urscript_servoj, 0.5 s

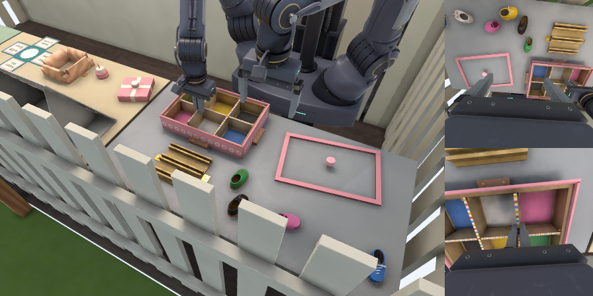R joints 0 19 -4 126 -32 39 23, 349 -238 61, 0 0 -100, 0 -100 0, 4. L joints -36 30 -4 80 -15 81 36, 445 26 267, 0 0 -100, 0 -100 0, 110. Torso joints 477. Base. Camera 937 190 732, -55 -32 -77, -47 88 -4
servoj([-0.0085, 0.3246, -0.0620, 2.2006, -0.5532, 0.6755, 0.3937]) # right
rq_move(246) # right
servoj([-0.6344, 0.5175, -0.0708, 1.4041, -0.2614, 1.4200, 0.6349]) # left
rq_move(0) # left
set_torso([0.477])
set_base([0.000, 0.000, 0.0000])

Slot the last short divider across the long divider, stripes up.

servoj([-0.0038, 0.3821, -0.0856, 2.2127, -0.5907, 0.6011, 0.4231]) # right
rq_move(255) # right
servoj([-0.6339, 0.5191, -0.0708, 1.4013, -0.2611, 1.4219, 0.6341]) # left
